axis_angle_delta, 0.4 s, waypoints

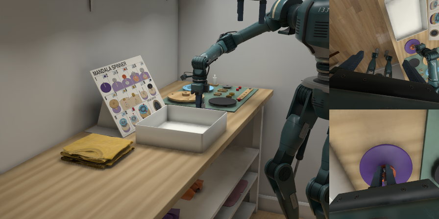R 491 -298 43, 0 -1 -100, -79 -62 0, 12. L 507 51 478, 0 0 -100, 0 -100 0, 110. Base. Camera 1766 1499 668, -50 -82 -28, -86 52 0

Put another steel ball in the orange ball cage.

right position: 0.0 0.0 0.1; gripper: 2.7
left position: 0.0 0.0 0.0
base: 0.0 0.0 0.0
